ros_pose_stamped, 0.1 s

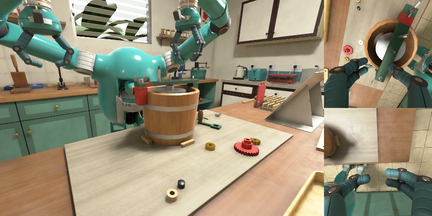R 431 -284 287, -2 -1 -100, 29 -96 0, 29, tips 0 -24 129, 12 22 131, -12 23 131. L 454 144 323, 1 -1 -100, -84 -55 0, 44, tips 0 31 145, 12 -30 146, -12 -30 146. Base. Camera 967 -123 296, -91 31 -28, 33 95 0
right_pose: {position: {x: 0.4311, y: -0.2835, z: 0.2874}, orientation: {x: 0.989, y: 0.147, z: -0.009, w: 0.002}}
right_gripper: {position: 0.0292}
right_thumb: {thumb_x: 0.0000, thumb_y: -0.0239, thumb_z: 0.1295}
right_index: {index_x: 0.0115, index_y: 0.0224, index_z: 0.1307}
right_middle: {middle_x: -0.0115, middle_y: 0.0226, middle_z: 0.1306}
left_pose: {position: {x: 0.4543, y: 0.1435, z: 0.3226}, orientation: {x: 0.880, y: -0.474, z: 0.004, w: 0.001}}
left_gripper: {position: 0.0439}
left_thumb: {thumb_x: 0.0000, thumb_y: 0.0306, thumb_z: 0.1454}
left_index: {index_x: 0.0115, index_y: -0.0305, index_z: 0.1464}
left_middle: {middle_x: -0.0115, middle_y: -0.0304, middle_z: 0.1464}
base: {forward: 0.0000, left: 0.0000, turn_left: 0.000}

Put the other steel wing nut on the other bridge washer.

right_pose: {position: {x: 0.4311, y: -0.2837, z: 0.2873}, orientation: {x: 0.989, y: 0.147, z: -0.009, w: 0.002}}
right_gripper: {position: 0.0293}
right_thumb: {thumb_x: 0.0000, thumb_y: -0.0240, thumb_z: 0.1299}
right_index: {index_x: 0.0115, index_y: 0.0225, index_z: 0.1307}
right_middle: {middle_x: -0.0115, middle_y: 0.0227, middle_z: 0.1305}
left_pose: {position: {x: 0.4530, y: 0.1902, z: 0.3151}, orientation: {x: 0.948, y: -0.318, z: 0.003, w: 0.002}}
left_gripper: {position: 0.0444}
left_thumb: {thumb_x: 0.0000, thumb_y: 0.0310, thumb_z: 0.1457}
left_index: {index_x: 0.0115, index_y: -0.0307, index_z: 0.1466}
left_middle: {middle_x: -0.0115, middle_y: -0.0306, middle_z: 0.1464}
